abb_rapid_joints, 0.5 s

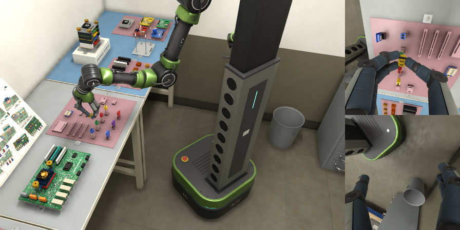R joints 35 19 32 -4 -109 -6, 293 -377 680, -26 18 -95, 83 -46 -31, 126, tips 0 -75 146, 12 74 147, -12 74 147. L joints 81 15 99 22 -88 143, 185 702 976, -9 -9 -99, 76 63 -12, 7, tips 0 12 144, 12 -13 146, -12 -13 146. Torso joints 715. Base. Camera -869 1043 2000, 57 -44 -70, -60 -80 2
T_ROB_R: MoveAbsJ [35.2,19.2,31.7,-3.7,-109.0,-5.7], vmax, fine, tool0;
T_ROB_R: g_MoveTo 126.1;
T_ROB_R: Set_thumb [0.0,-74.9,145.6];
T_ROB_R: Set_index [11.5,73.7,146.7];
T_ROB_R: Set_middle [-11.5,73.7,146.7];
T_ROB_L: MoveAbsJ [81.4,14.6,99.0,21.6,-88.1,142.8], vmax, fine, tool0;
T_ROB_L: g_MoveTo 7.3;
T_ROB_L: Set_thumb [0.0,11.5,143.8];
T_ROB_L: Set_index [11.5,-13.0,146.2];
T_ROB_L: Set_middle [-11.5,-12.7,146.3];
Set_torso [715.2];
Set_base [0.0,0.0,0.0];

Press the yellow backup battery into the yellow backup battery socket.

T_ROB_R: MoveAbsJ [35.1,19.3,31.6,-3.7,-109.0,-5.6], vmax, fine, tool0;
T_ROB_R: Set_index [11.5,73.6,146.8];
T_ROB_R: Set_middle [-11.5,73.6,146.8];
T_ROB_L: MoveAbsJ [92.1,33.5,66.2,25.8,-79.4,127.5], vmax, fine, tool0;
T_ROB_L: g_MoveTo 0.0;
T_ROB_L: Set_thumb [0.0,-15.2,128.1];
T_ROB_L: Set_index [11.5,10.0,134.7];
T_ROB_L: Set_middle [-11.5,11.0,134.7];
Set_base [-0.1,0.1,0.0];
